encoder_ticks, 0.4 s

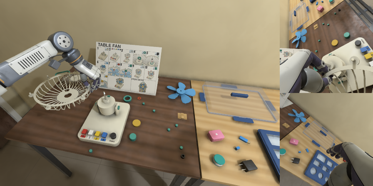R joints 96 116 -50 128 -72 91 -164, 279 -450 424, 0 0 -100, 100 0 0, 96, tips 15 -12 123, 21 106 124, 4 106 125, -13 107 122, -28 104 102. L joints 76 57 -69 84 103 -84 -56, 556 317 213, -3 19 -98, -14 97 19, 0, tips 15 -41 124, 23 -49 125, 7 -51 125, -10 -42 56, -22 -42 51. Torso joints 682. Base. Head 10 44. Camera 131 14 638, 71 13 -69, 17 -98 0
3141,3368,1483,3499,1225,3088,187,96,15,-12,123,21,106,124,4,106,125,-13,107,122,-28,104,102,2913,2698,1263,3009,3219,1095,1410,0,15,-41,124,23,-49,125,7,-51,125,-10,-42,56,-22,-42,51,682,0,0,2048,2162,2546

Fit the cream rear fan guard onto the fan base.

3141,3368,1483,3499,1225,3088,186,96,15,-12,123,21,106,124,4,106,125,-13,107,122,-28,104,102,2970,2592,1258,3063,3249,1019,1397,0,17,-50,120,22,-44,123,6,-46,122,-10,-43,56,-21,-41,52,682,0,0,2048,2162,2546
